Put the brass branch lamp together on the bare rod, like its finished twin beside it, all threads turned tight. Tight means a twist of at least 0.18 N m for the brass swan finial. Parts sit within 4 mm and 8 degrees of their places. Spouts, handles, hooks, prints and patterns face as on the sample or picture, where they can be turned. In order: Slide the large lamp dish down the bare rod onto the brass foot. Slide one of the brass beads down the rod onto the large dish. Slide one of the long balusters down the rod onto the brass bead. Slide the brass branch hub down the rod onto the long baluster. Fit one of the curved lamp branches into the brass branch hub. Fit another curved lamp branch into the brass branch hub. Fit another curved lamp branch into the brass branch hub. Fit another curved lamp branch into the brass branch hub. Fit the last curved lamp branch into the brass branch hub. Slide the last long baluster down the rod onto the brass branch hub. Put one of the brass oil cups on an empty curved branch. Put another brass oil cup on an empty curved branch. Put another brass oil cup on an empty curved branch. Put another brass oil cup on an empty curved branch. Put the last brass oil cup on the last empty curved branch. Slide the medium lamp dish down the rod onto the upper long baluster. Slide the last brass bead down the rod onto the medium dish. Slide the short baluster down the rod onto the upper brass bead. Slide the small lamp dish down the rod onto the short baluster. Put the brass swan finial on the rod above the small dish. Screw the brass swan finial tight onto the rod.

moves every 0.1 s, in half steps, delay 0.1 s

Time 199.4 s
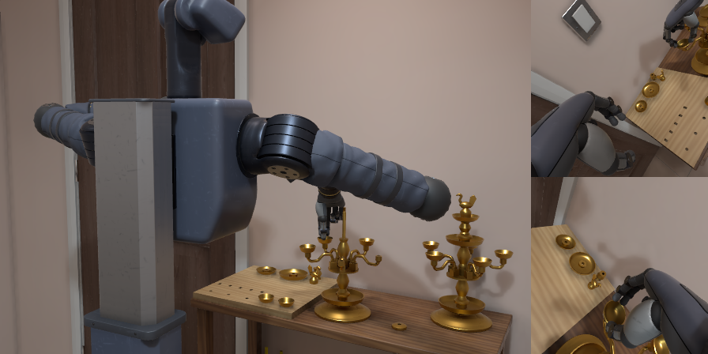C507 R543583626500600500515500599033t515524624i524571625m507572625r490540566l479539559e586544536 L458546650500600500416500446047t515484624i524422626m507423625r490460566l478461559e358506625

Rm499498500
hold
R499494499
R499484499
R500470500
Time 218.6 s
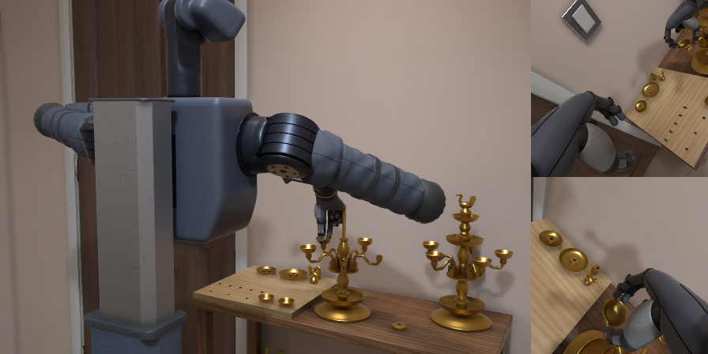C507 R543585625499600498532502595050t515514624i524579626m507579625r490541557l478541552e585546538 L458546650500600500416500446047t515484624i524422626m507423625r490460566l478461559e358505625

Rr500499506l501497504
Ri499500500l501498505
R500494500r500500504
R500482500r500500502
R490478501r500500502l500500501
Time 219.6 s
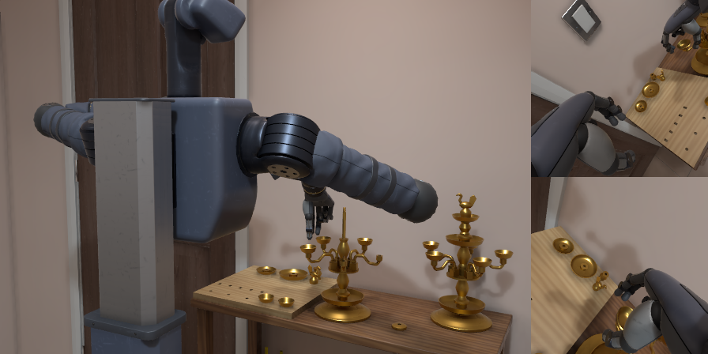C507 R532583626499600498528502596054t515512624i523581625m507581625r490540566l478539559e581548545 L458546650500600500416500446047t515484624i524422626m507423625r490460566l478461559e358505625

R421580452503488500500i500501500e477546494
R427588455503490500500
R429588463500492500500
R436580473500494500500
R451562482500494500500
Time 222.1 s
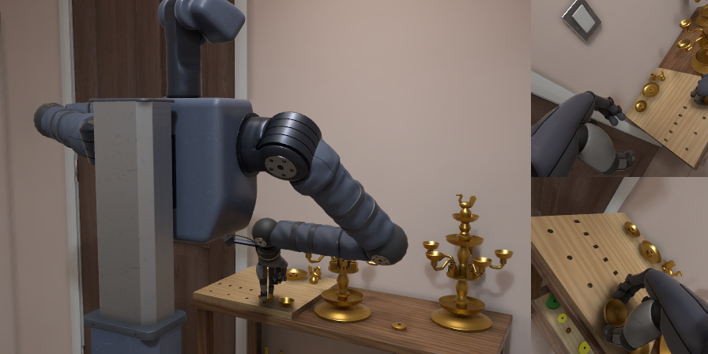C507 R503623613500600500515500599041t515519624i523575625m506575625r490540566l479539559e567570543 L458546650500600500416500446047t515484624i524422626m507423625r490460566l478461559e358505625

Rt500501500i501500500m500499500
Rt500506499i500498500m500498499r500500498l500500498
Rt500510499i500497500m500498499r500500497l501500497
Rt500508499m500497499r500500497
Rm500496499r500500497l501501497
Ri499496499r500500497
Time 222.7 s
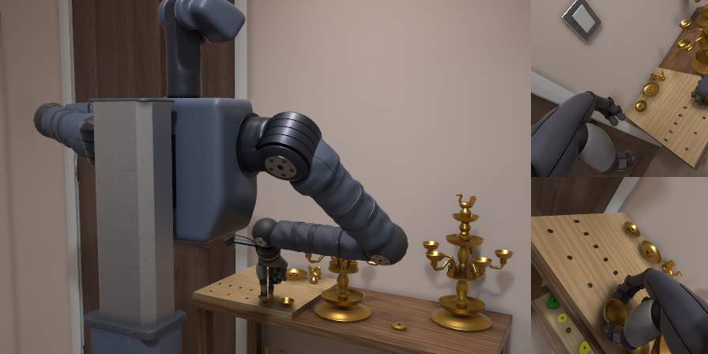C507 R503623613500600500515500599038t515521624i524573625m506573625r490540564l479539557e567570543 L458546650500600500416500446047t515484624i524422626m507423625r490460566l478461559e358505625

Rt500507499r500500497l500500498
Rr500500497l500500498
hold
R500494500t500508499r500501498l500501498
R500482500r500501498
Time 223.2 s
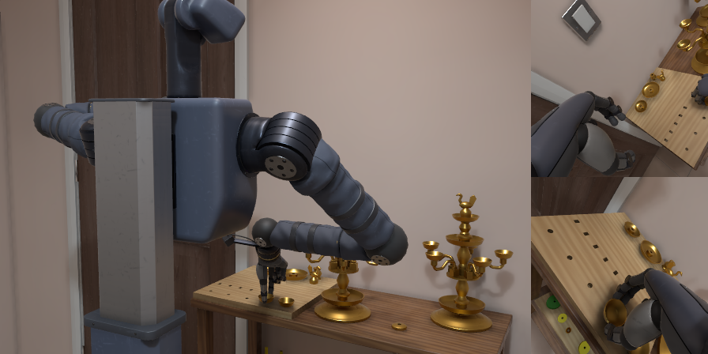C507 R503623613500600500515500599038t515520624i523573625m506573625r490540559l479540554e567570543 L458546650500600500416500446047t515484624i524422626m507423625r490460566l478461559e358505625

R503466500
R508452500m500496499r500501498l500501499e517478509
R521432499501498499500e530464507
R535410499501496499500e540454500
R547396496500496500500r499501499l500501499e547444493
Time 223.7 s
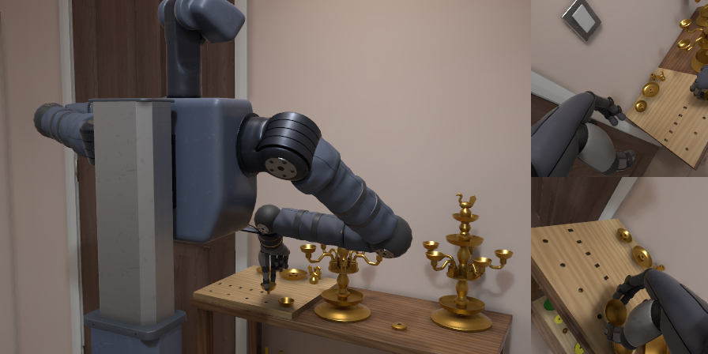C507 R505612613500600500515500599037t515520624i523573625m506573625r490542557l478541552e570565544 L458547650500600500416500446047t515484624i524422626m507423625r490460566l478461559e358505625

R554388494501496501500e550436487
R557388492501494501500e551430480
R558388490500494500500
R562390489500494500500
R566394485500494500500
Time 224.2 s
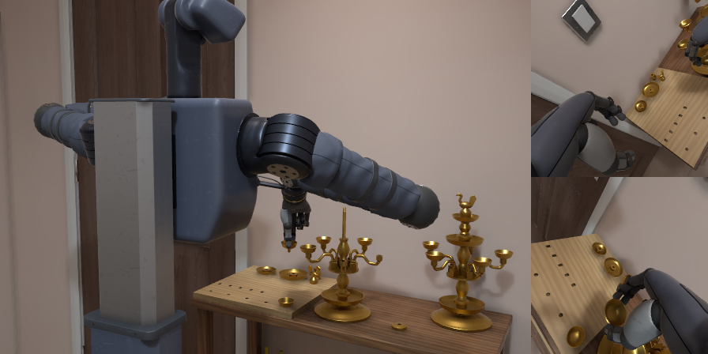C507 R520582611500600502510498599037t515520624i523573625m506573625r490542556l478542551e583548540 L458547650500600500416500446047t515484624i524422626m507423625r490460566l478461559e358505625

R572400476500494500500
R579408469501492501500
R589424462501490501500
R599442455501488501500
R605474455500488503500
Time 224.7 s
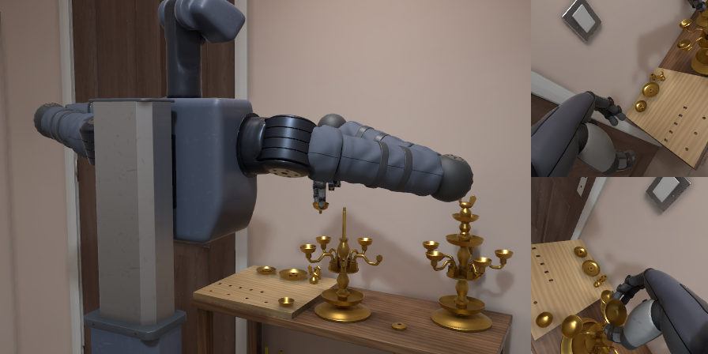C507 R541556604499600503503497600037t515520624i523573625m506573625r490542556l478542551e593531521 L458547650500600500416500446047t515484624i524422626m507423625r490460566l478461559e358505625

R606514456500488503500
R600550465501490501500
R586576476503490500500
R565582486500492500500
R547570493500494500500
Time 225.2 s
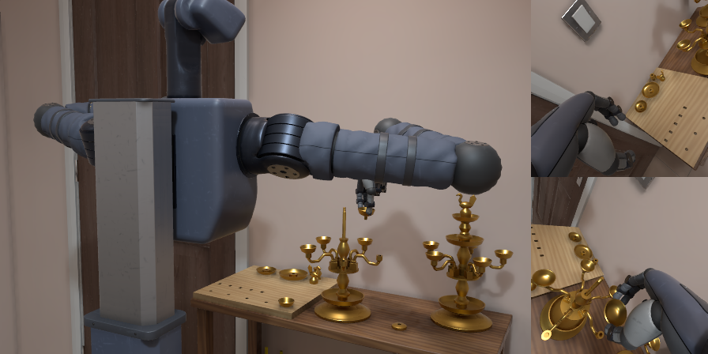C507 R568562594497600504492496600037t515520624i523573625m506573625r490542556l478542551e592523491 L458546649500600500416500446047t515484624i524422626m507423625r490460566l478461559e358505625

R528550497
R513530499
R504516499
hold
hold
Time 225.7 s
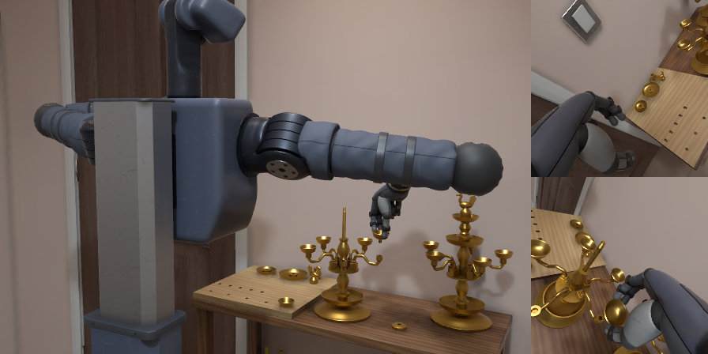C507 R575574592496600504489496599037t515520624i523573625m506573625r490542556l478542551e591524488 L458546650500600500416500446047t515484624i524422626m507423625r490460566l478461559e358505625

hold
R499506501497498497500
R499518504496498496500
R499528504497500497500
R500534503497500497500
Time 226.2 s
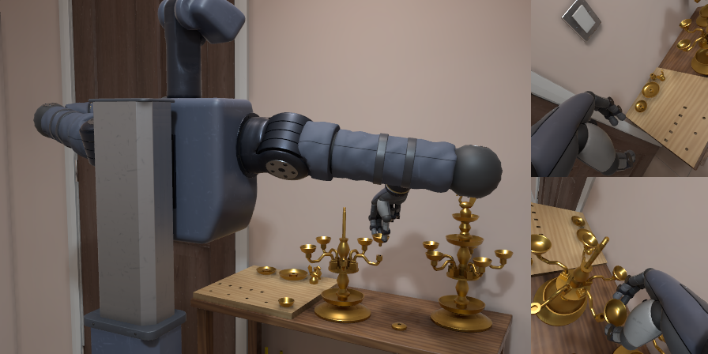C507 R575577593498600502488498599037t515520624i523573625m506573625r490542556l478542551e591525489 L458546650500600500416500446047t515484624i524422626m507423625r490460566l478461559e358505625

R499528501
R497518500
R500512500
R500510500
R500506500
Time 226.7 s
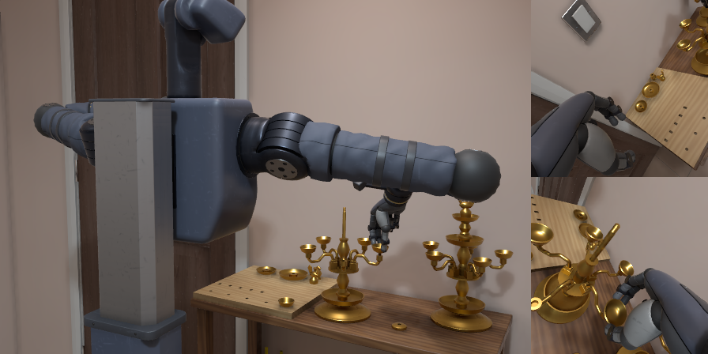C507 R575583593499600501488499599037t515520624i523573625m506573625r490542556l478542551e591527490 L458546650500600500416500446047t515484624i524422626m507423625r490460566l478461559e358505625

R500502500
hold
hold
R499506499
R500510500e501494501
R500508500
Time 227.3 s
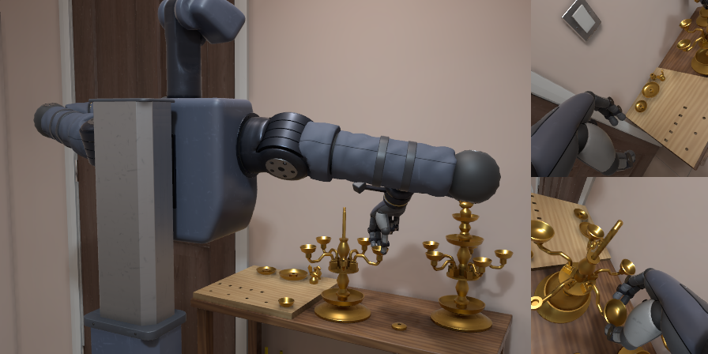C507 R575585593499600501488499599037t515520624i523573625m506573625r490542556l478542551e591528490 L458546650500600500416500446047t515484624i524422626m507423625r490460566l478461559e358505625

R500502500
hold
hold
Rt500504499i500499500m500498500 L507510493500504500500
Rt501500500i500499500m500499500 L517524486500508500500m500499500
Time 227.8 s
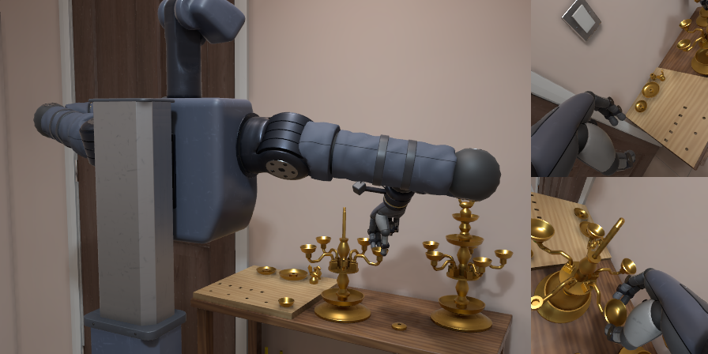C507 R575585593499600501488499599037t515520624i523573625m506573625r490542556l478542551e592527491 L459547649500600500415500447047t515484624i524422626m507423625r490460566l478461559e358505625

Rt500499500i500501500m500502500 L533546473500514500500
R500500500t500497500i500503500m500503500 L548564460500520500500t500501500i499499500m500498500
R500488500t500496500i500504500m500504500 L561578451500524500500
R503474500t500494500i500506500m500505500r500499502l500499501 L568586446500526500500t500502500i500498500
R517456494500494500500m500504500r501497503l501497503 L571590441500526500500e575524547
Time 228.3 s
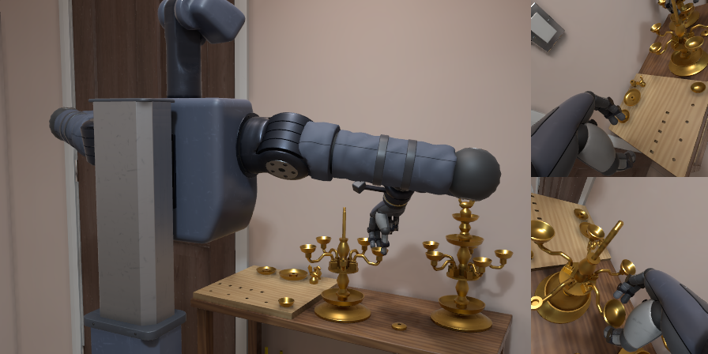C507 R575583593499600501488499599046t515516624i524577625m506577625r490542556l478542551e592527491 L471563640499600500407499462049t514485624i523421626m507421625r490460566l478461559e366508632

R531440486500484500500m500503500r500499506l501498506 L571590441501526499500m500499500e578528544
R550424476500476500500r500499504l501498505 L571590441500526497500i500499500
R561414468499470499500i500501500r500500503l500500502 L571590444499526499500t501501500i500499500m500499500
R565410461499466499500r500500502l500500502 L571590444500526500500m500499500
R565414458499464501500r500500502 L572590445501524499500t500502500i500499500m500499500
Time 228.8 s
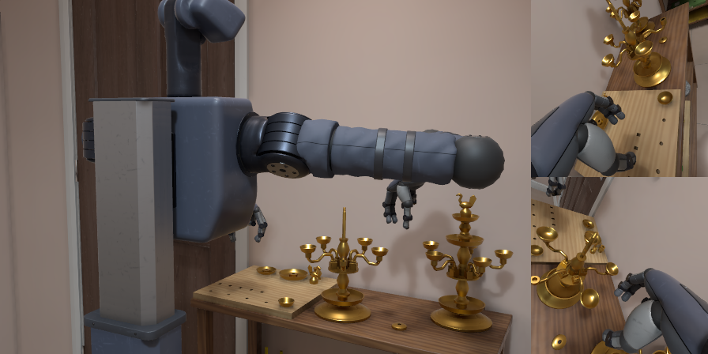C507 R587564587500600501469499595053t515513624i524580625m506581625r490540562l478539556e591521486 L490588623499600499401499487052t515487624i524420626m507420625r490460566l478461559e389518643

R559424455499468501500r500500502 L575588445501524499500i500499500m500499500
R550438456499474499500r500500502l500500502 L576584444501524499500i500498500m500499500
R535458468499482499500r500500502 L572572448501522499500i500499500
R520474480497490500500l501500501 L564560456501520499500
R509488492 L547540470499514499500
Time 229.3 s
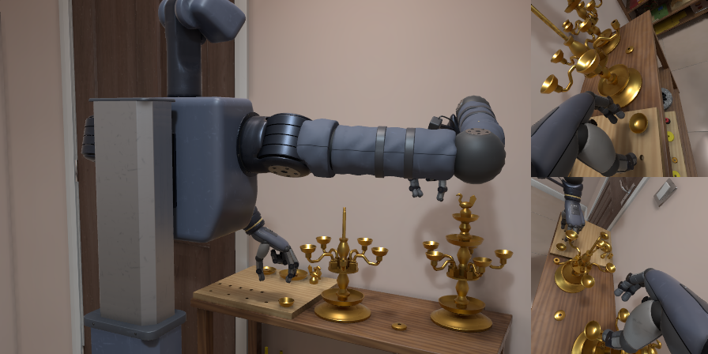C507 R600547577500600501447499585053t515512624i524581625m506581625r490540565l478539559e591518486 L511610608499600500400499509055t515488624i524418626m507418625r490460566l478461559e416534644

L530524482499508499500
R497500500500500500500 L513510493
hold
hold
hold
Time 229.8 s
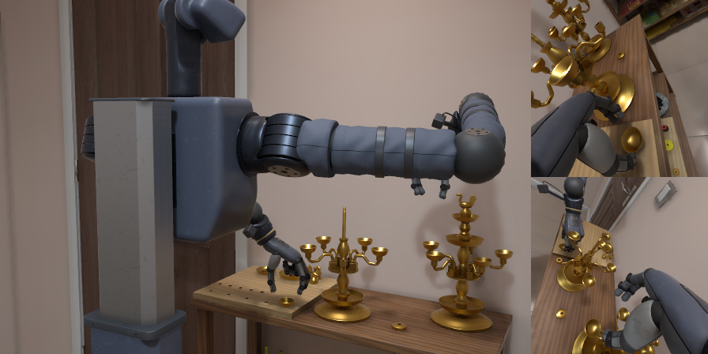C507 R601546576500600500446500584053t515512624i524581625m506581625r490540566l479539559e591518486 L516615605500600500401500515055t515488624i524418626m507418625r490460566l478461559e425538642

hold
hold
R500500500
R500502500
hold
R500500500
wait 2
L497508500
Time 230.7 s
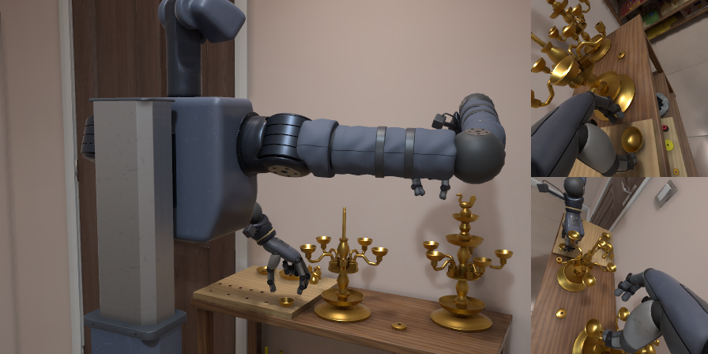C507 R601547576500600500446500584053t515512624i524581625m506581625r490540566l479539559e591518486 L516615605500600500401500515055t515488624i524418626m507418625r490460566l478461559e425538642

L497518500
L497526500
L500530500
L500526500
L500518500500502500500
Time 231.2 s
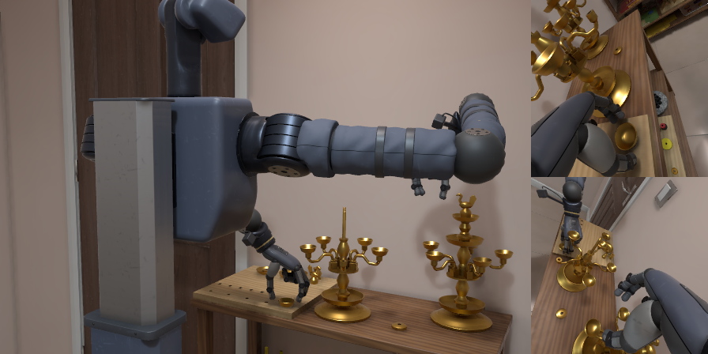C507 R601547576500600500446500584053t515512624i524581625m506581625r490540566l479539559e591518486 L516621605500600500401500515055t515488624i524418626m507418625r490460566l478461559e425541641

hold
hold
hold
Lt500491500i500508500m500508500
Lt500497500i500501500m500501500
Lt501492499i499503499m500503499r500500498l501500499
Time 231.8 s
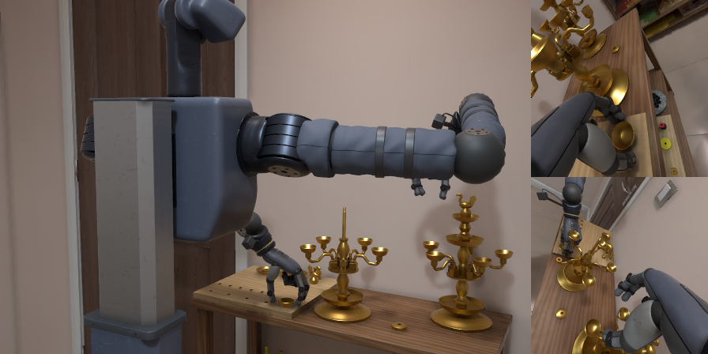C507 R601547576500600500446500584053t515512624i524581625m506581625r490540566l479539559e591518486 L516623605500600500401500515047t515484624i524422626m507422625r490460566l478461559e425542641

Lt500496500i500506500m500505500r500500501l501500500
Li500505500m500505500r500500501
Lt500497500i500505500m500504500l500500501
Lt500498500i500501500m499500500
Lt500494499i500502499m500502499r500500498l500500499
